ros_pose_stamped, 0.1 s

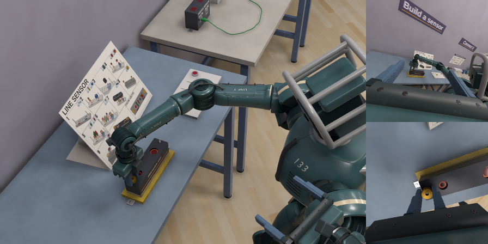R 610 -166 92, 0 -1 -100, -58 -81 1, 25. L 238 267 531, 59 -80 -7, -78 -59 20, 110. Base. Camera 441 828 1388, -1 -69 -72, -100 8 -6
right_pose: {position: {x: 0.6104, y: -0.1655, z: 0.0915}, orientation: {x: 0.952, y: -0.307, z: 0.001, w: 0.005}}
right_gripper: {position: 0.0252}
left_pose: {position: {x: 0.2379, y: 0.2670, z: 0.5312}, orientation: {x: 0.683, y: -0.262, z: 0.573, w: 0.369}}
left_gripper: {position: 0.1100}
base: {forward: 0.0000, left: 0.0000, turn_left: 0.000}

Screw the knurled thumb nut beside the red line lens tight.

right_pose: {position: {x: 0.6096, y: -0.1654, z: 0.0915}, orientation: {x: 0.852, y: -0.524, z: 0.002, w: 0.009}}
right_gripper: {position: 0.0000}
left_pose: {position: {x: 0.2377, y: 0.2669, z: 0.5313}, orientation: {x: 0.683, y: -0.262, z: 0.573, w: 0.369}}
base: {forward: 0.0000, left: -0.0002, turn_left: 0.000}
